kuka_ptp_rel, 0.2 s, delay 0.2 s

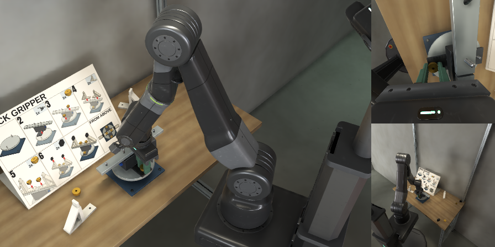R joints -10 35 115 0 29 125, 408 -6 75, 0 0 -100, 91 -42 0, 23. Torso joints 498. Base. Camera -84 702 1131, 31 -63 -71, -90 -44 0

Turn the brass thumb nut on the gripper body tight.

PTP_REL {A1 0.05, A2 0.03, A3 -0.05, A4 0.06, A5 0.04, A6 13.39}
GRIP(38.4)
